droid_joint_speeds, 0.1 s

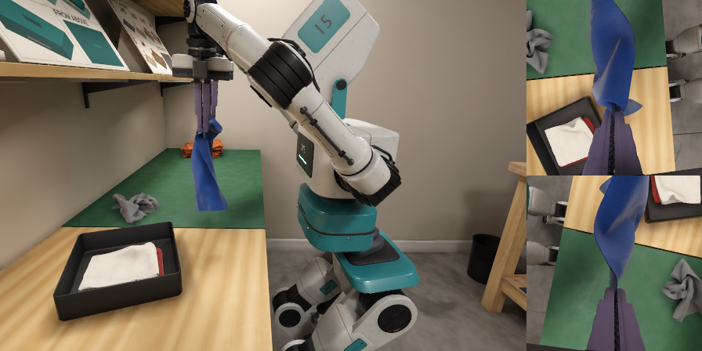R joints 137 29 -95 77 -50 108 -35, 422 -137 337, 5 12 -99, 100 0 5, 2. L joints 133 18 -90 71 -52 108 -30, 425 65 332, 4 -12 -99, -100 1 -4, 3. Torso joints 224. Base. Camera 338 811 443, -9 -95 -31, -100 8 2

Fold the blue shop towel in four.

[0.00, 0.00, 0.00, 0.00, 0.00, 0.00, 0.00, 0.99, 0.00, 0.00, 0.00, 0.00, 0.00, 0.00, 0.00, 0.96, 0.000, 0.000, 0.000, -0.61]
